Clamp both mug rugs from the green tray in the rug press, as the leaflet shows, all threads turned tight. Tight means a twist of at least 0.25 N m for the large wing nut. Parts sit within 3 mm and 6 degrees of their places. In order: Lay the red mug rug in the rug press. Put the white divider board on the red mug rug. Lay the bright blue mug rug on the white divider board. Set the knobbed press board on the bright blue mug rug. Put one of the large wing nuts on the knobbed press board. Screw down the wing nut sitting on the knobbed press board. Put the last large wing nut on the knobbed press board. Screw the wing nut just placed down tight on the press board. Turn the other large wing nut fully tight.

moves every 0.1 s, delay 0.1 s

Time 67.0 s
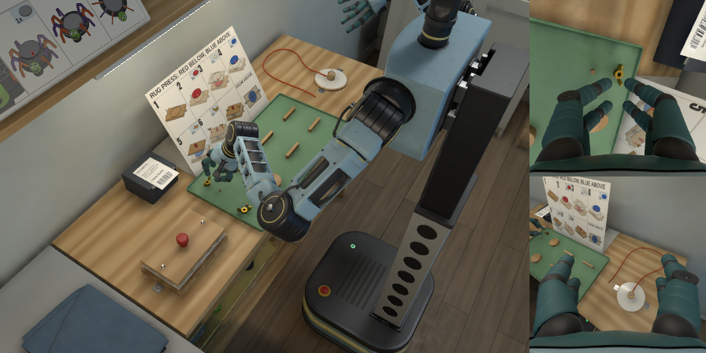C549 R568712602417556500504505600112t519434631i519566631m481566631r481434631e655727557 L465770484460590520416456533015t519516631i519485631m481485631r481515631e512713401

hold
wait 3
L500500498
hold
hold
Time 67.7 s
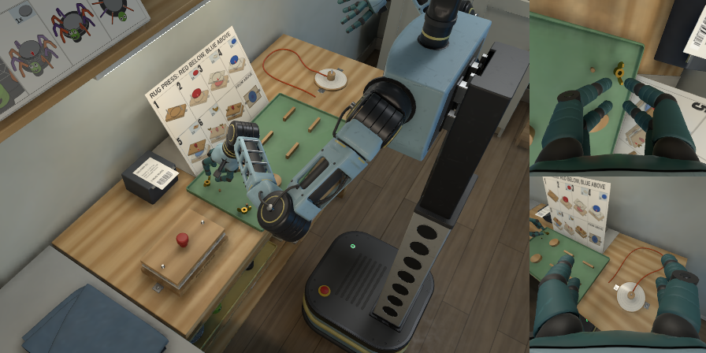C549 R568712602417556500504505600112t519434631i519566631m481566631r481434631e655727557 L465770484460590520416456533015t519516631i519485631m481485631r481515631e512713401

hold
L500500499
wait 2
L499500499499500498500
L497501499498500495500
L492502499495499490500
